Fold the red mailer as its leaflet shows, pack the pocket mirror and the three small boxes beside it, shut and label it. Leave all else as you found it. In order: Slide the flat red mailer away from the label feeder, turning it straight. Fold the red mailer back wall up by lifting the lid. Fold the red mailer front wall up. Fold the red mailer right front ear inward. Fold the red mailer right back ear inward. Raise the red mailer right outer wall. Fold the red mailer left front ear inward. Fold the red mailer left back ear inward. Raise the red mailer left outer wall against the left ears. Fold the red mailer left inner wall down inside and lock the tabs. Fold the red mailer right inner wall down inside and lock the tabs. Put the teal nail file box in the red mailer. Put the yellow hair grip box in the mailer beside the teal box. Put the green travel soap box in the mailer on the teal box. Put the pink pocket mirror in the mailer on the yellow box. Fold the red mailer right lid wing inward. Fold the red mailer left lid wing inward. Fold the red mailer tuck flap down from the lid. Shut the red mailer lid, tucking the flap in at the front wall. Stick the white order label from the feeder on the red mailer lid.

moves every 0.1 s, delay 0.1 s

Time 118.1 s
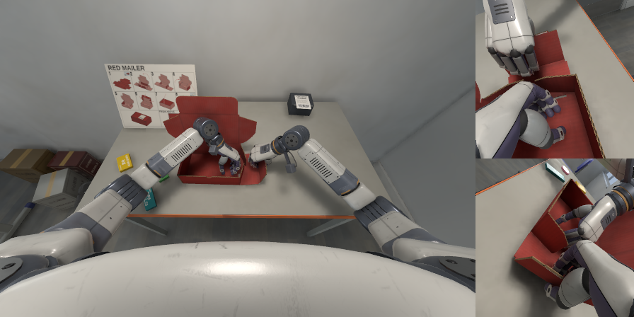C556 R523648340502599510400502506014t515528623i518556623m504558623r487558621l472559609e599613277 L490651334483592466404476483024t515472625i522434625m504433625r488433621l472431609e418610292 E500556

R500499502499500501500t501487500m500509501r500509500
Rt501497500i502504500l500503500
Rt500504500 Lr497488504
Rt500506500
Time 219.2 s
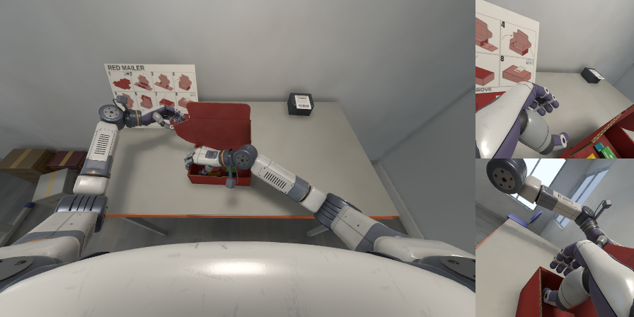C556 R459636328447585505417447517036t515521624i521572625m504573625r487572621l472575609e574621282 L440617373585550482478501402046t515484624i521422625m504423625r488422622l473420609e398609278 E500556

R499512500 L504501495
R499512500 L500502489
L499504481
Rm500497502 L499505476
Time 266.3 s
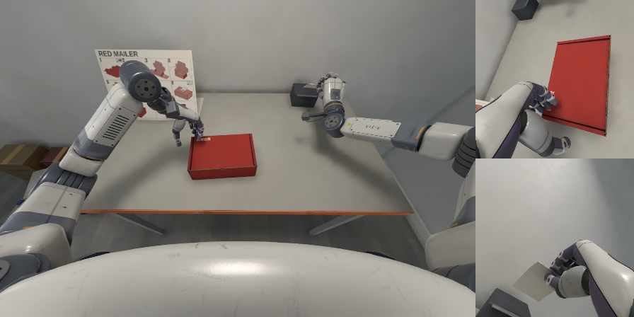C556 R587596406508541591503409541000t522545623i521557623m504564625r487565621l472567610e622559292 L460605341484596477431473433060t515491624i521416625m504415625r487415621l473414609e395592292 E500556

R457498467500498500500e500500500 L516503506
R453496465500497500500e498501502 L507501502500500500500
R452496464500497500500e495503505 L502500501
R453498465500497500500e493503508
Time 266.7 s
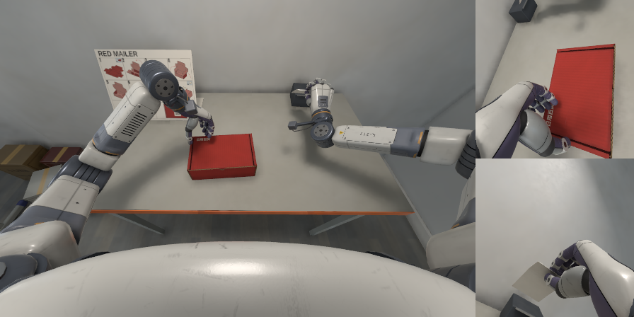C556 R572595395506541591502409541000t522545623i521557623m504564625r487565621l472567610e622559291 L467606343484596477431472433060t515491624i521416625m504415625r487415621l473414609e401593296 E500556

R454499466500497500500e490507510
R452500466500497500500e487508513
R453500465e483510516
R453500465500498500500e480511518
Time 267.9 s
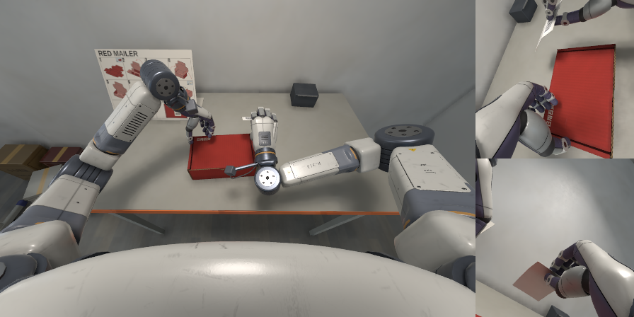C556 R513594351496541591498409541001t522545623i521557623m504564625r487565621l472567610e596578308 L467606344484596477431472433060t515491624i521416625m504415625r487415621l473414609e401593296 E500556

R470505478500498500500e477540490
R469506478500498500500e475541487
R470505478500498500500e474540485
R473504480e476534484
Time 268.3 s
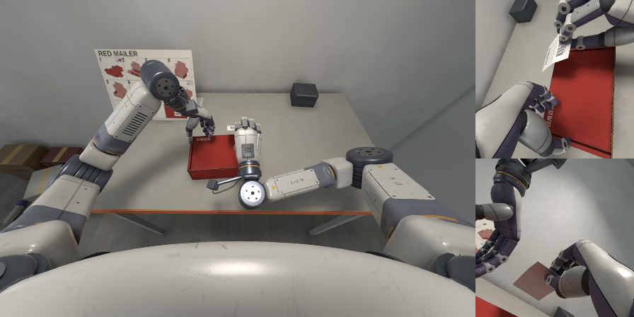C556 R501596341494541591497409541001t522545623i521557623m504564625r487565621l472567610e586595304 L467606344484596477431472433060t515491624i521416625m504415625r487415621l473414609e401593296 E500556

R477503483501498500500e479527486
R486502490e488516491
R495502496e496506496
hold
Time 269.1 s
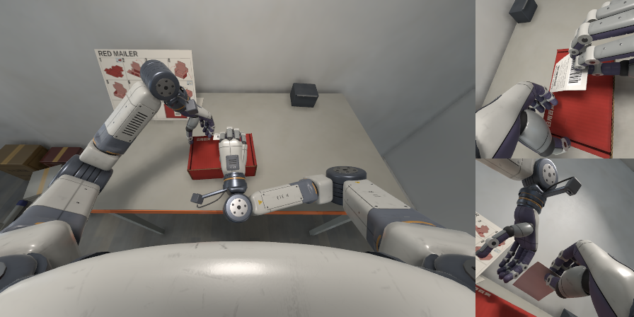C556 R492598334492540591496409540001t522545623i521557623m504564625r487565621l472567610e578606298 L467606344484596477431472433060t515491624i521416625m504415625r487415621l473414609e401593296 E500556

R501519502
R501521502
R501521499e500505495
R501521495e500505495
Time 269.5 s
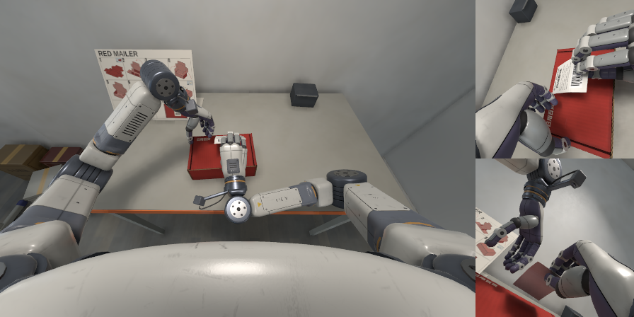C556 R492605335492540591496409540001t522545623i521557623m504564625r487565621l472567610e579608296 L467606344484596477431472433060t515491624i521416625m504415625r487415621l473414609e401593296 E500556

R500520493e499506494
R500519493e499507493
R501518493
R501516493e500510489
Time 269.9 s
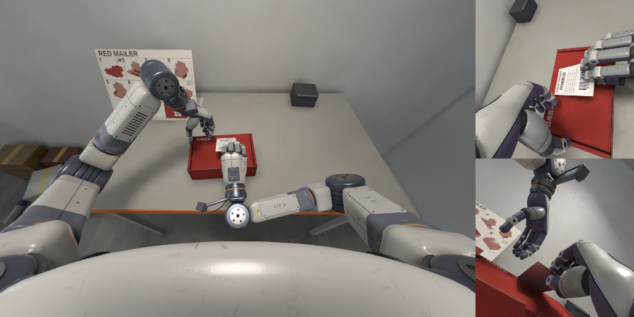C556 R492613333492540591496409540001t522545623i521557623m504564625r487565621l472567610e579610294 L467606344484596477431472433060t515491624i521416625m504415625r487415621l473414609e401593296 E500556

Re501509490
R500504499
R500500500
hold
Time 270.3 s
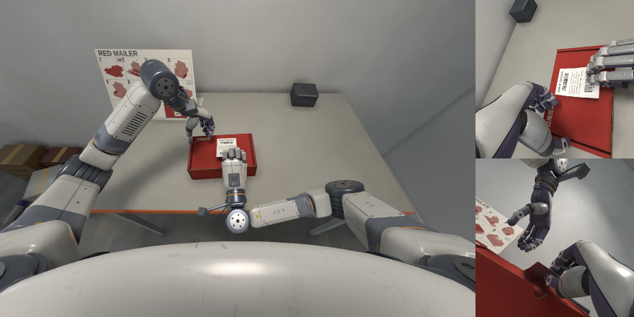C556 R492617331492540591496408540001t522545623i521557623m504564625r487565621l472567610e579613290 L467606344484596477431472433060t515491624i521416625m504415625r487415621l473414609e401593296 E500556

hold
L513502499
L527504498
L538508498
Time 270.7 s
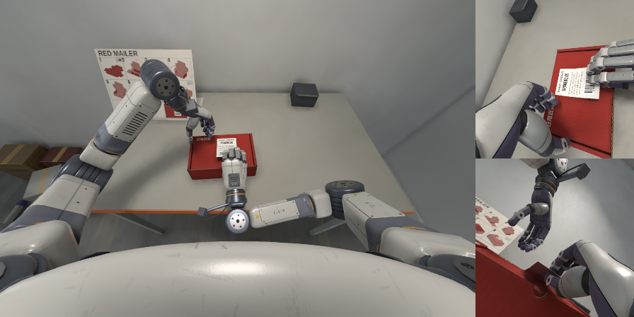C556 R492617331492540591496409540001t522545623i521557623m504564625r487565621l472567610e579613290 L467606344484596477431472433060t515491624i521416625m504415625r487415621l473414609e402593297 E500556

L539513498
L529518498
L515522498
L503522497
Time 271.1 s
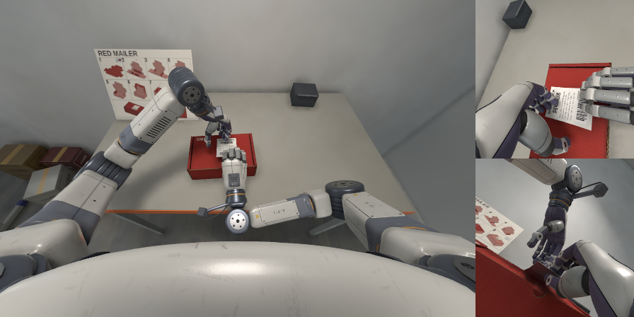C556 R492617331492540591496409540001t522545623i521557623m504564625r487565621l472567610e579613290 L483611343483596477431472433060t515491624i521416625m504415625r487415621l473414609e411596301 E500556

L498519497
L496515496
L495516495
hold
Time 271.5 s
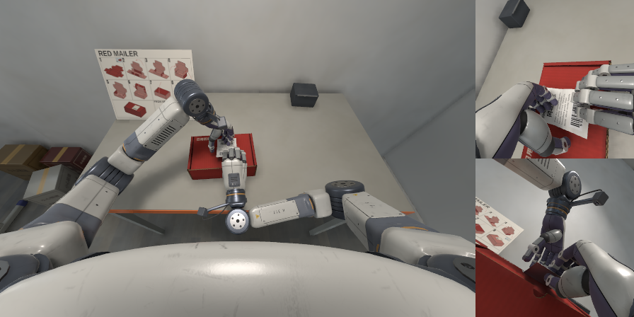C556 R492617331492540591496409540001t522544623i521556623m504564625r487565621l472567610e579613291 L484617343485597479431474432059t515491624i521416625m504417624r487415621l473414609e411599298 E500556

L495515497m501498502
L495515497i500499501
Lm501497502
hold
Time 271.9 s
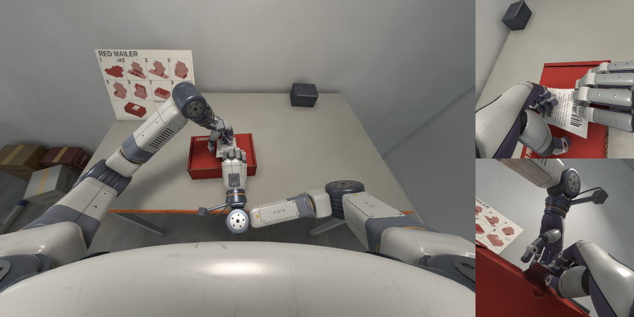C556 R492617331492540591496408540001t522544623i521556623m504564625r487565621l472567610e579613291 L484617343486597481430477432059t515491624i521417625m504417624r487415621l473414609e410600298 E500556

Rt501496502i499502500m501502500r501503500l500504500
Rt501494502 Li500498501m501496502
Rt501493502m500502500r501504500l500504500 Lm501496503
Ri499502500m500502500r500504500l500504500
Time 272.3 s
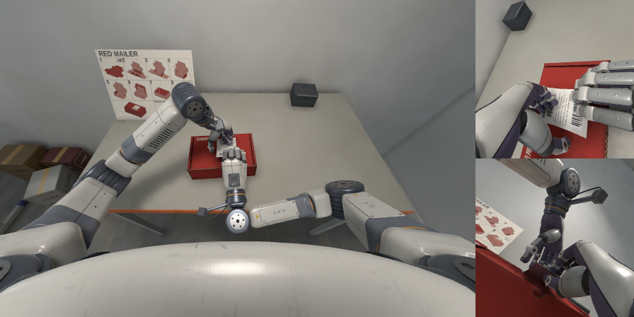C556 R492617331492540591496408540005t523542624i520557623m504565625r488567621l472569610e579613291 L484617343487597481430477432059t515491624i521416625m504417624r487415621l473414609e409600297 E500556

Rt501499500i500502500m500502500r500504501l500505500
Rt500502499i500502500m500502499r500504501 Li499498501m501495503
Rt500504499i500502500m500503500r500504500l501505500
Rt500506498i500502500m500503500l501505500
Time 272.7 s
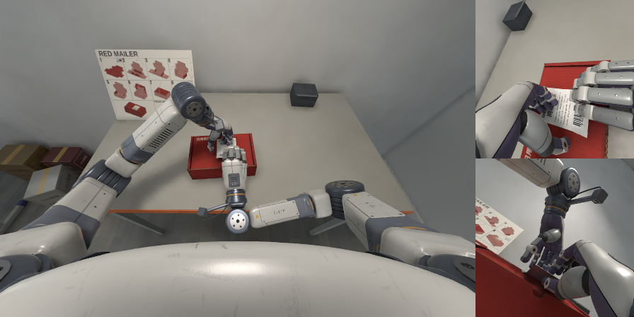C556 R492617331492540591496408540011t523538625i520560623m504568625r488572622l472575610e579613291 L484617343487597482430478432059t515491624i521417626m504417625r487415621l473414609e409600297 E500556

Rt500508498i500502500m500504501r500503500 Li499497500
Rt500508498i500502500m500503500r500504500l500504500 Lm501494502
Rt500506498i500502500m500503500l500503500
Rt499501499i500502500m500503500r499503500l500503500
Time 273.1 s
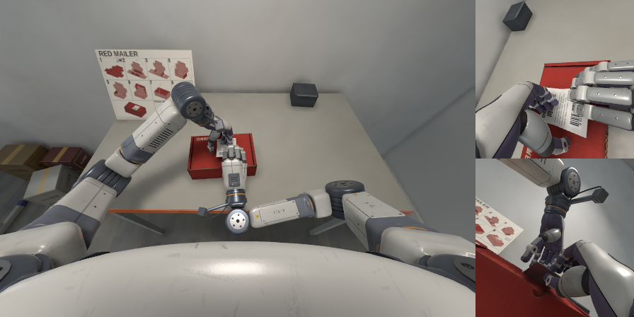C556 R492617331492540591496408540007t523544623i520562623m504571625r488575622l473579610e579613291 L484617343487597482430478432059t515491624i521416626m504417625r487415621l473414609e409600298 E500556

Rt500496501i500502500m500504500r499504500l499503500
Rt500496501i500502500l499503500 Lm501493502
R500500499t501496501i500502500m500504500r500503500 Li499497499
R500500496t502496500i500502499m500504500r500503500
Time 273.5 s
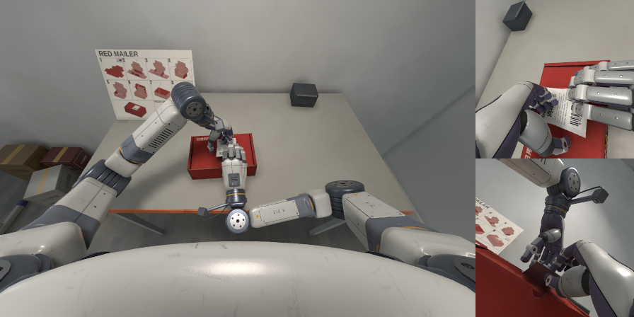C556 R492617331492540591496408540012t522544623i520565623m504576625r487580622l473584610e579613291 L484617343487597482430478432060t515491624i521416626m504416625r487415621l473414609e409600298 E500556

R500498491t502496500i500502499m500504500e501507491
R500497485t501499500i500502500m500504500e501511484
R501495481t500506498i500502499m500503500e501511485 Lm500491503
R501495482500500500500t497509498i500502500 Li499494501m499488503
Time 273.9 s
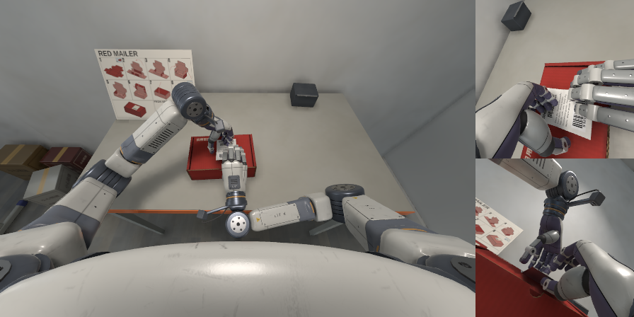C556 R492616328493540591496409540024t525535625i520567622m504581625r487583622l472585610e579615288 L484617342486597481430477433056t515491624i521419624m505420624r487415621l473414609e409600297 E500556

R501496487t495510498i500502500 Li499492501m499486503r500499501
Rt496509498i501505501 Li499491501m498484503
R500502502t499503499 Li499491501m498484503
Rt501499500i501505501 Li499491501m498483503
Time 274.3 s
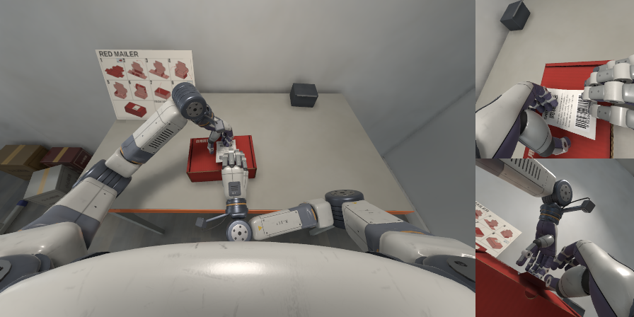C556 R493614324493540591496408540017t520544623i520570622m504582625r487583622l472585610e579617286 L484617342486597481430476433056t515491624i521419625m505420625r487415622l473414609e409600298 E500556

Ri500505501 Li500490500
Ri500505501 Li500489500m498482502
Li500488500m498482502
R499502505i500502501 Lm498482502
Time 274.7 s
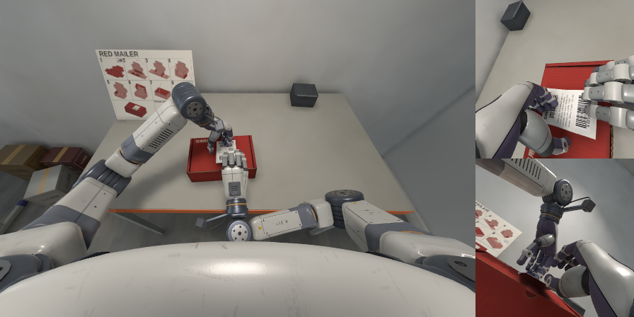C556 R493614324493540591496408540021t521544623i521577624m504582625r487583622l472585610e580617286 L484617342486597481430477433057t515491624i520419626m504419625r487415622l473414609e409600298 E500556

R499503506i500502501 Li500488500m498481502
Li500488499
Ri500502500 Li500487499m498481502
Ri500502500 Lm498480502
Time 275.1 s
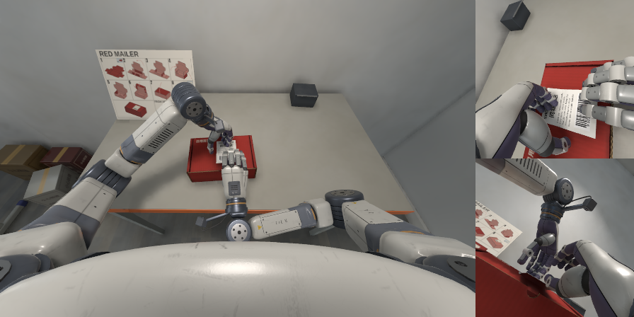C556 R493615324493540591496408540022t521544623i521579625m504582625r487583622l472585610e580617286 L484617342486597481430477433058t515491624i520418626m504418625r487415622l473414609e409600298 E500556

hold
R501501503t497488501i500494501m500492500r500491500l499494500 L497515503i501487499
R504500497t494466501i500503501m500502500r500502500l500502500 L498510502m498479501
R511498491e511503488 L500505500
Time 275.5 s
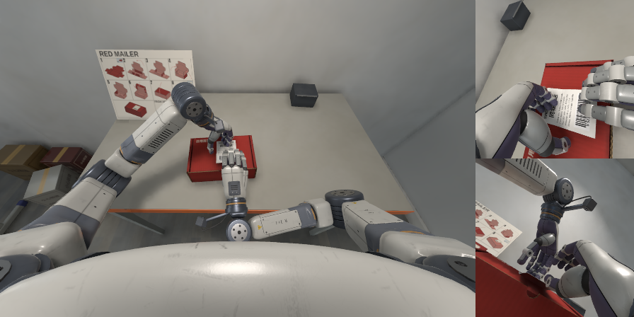C556 R493615324493540591496408540024t521541623i521580625m504581625r487581622l472583610e580617286 L483617342486597481430476433059t515491624i520416625m504417625r487415622l473414609e409600298 E500556

R527495493e529500481 L502500495m497480501
R545492500t497487500e546489484 L503496488497499502500i501494500m498482501
R556492506t496488500e556477489 L504496481i500505501m499486501
R557492511t496490500e558468491 L503499478i500510501m500493501
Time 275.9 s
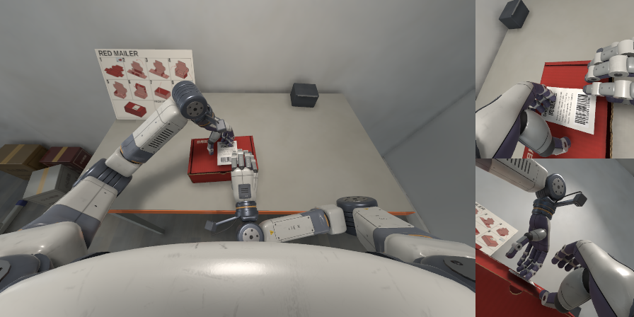C556 R500613321493540591496408540052t518517624i521584626m504584625r487585622l472587610e590617280 L484616339485597479431474432069t515491624i521405625m502408626r487415622l473414609e411599297 E500556

R555494517t497493499e555463489 L500505481i499510500m501500501
R553496520t500499500e552461487 L498512487m502504501
R554497522t501502500e548459484 L497516492m502508501
R554497522t501504500e544458481 L496518493i500501500m503513502
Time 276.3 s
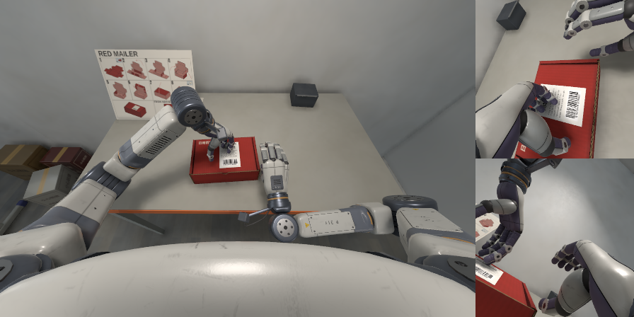C556 R522610326492540591496409540064t514505624i521584626m504584625r487585622l472587610e612602276 L485615332485597479431474432071t515491624i521414625m501396626r487415622l473414609e409601296 E500556

R548498520e535461481 Lm503516502
R540498516 L497514495m504520501
R524499510 L498508497m504523500
L499501498m503522500
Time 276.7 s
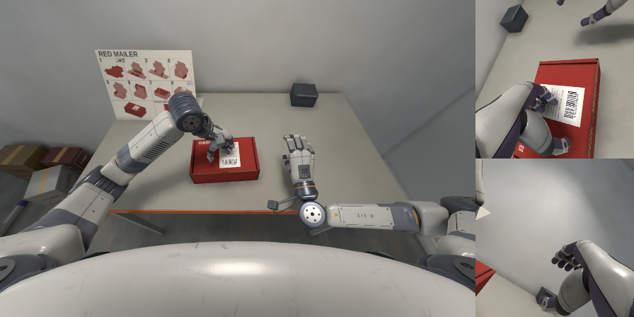C556 R543609334492540591496408540060t515509624i521584626m504584625r487585622l472587610e627587268 L484616332487598482431478431069t515491624i521416625m501399625r487415622l473414609e407602294 E500556

L501496493m502514500
L502493486m500503500e500494505
L503496480m499494501e493492503
L501501479m499492501e491495499
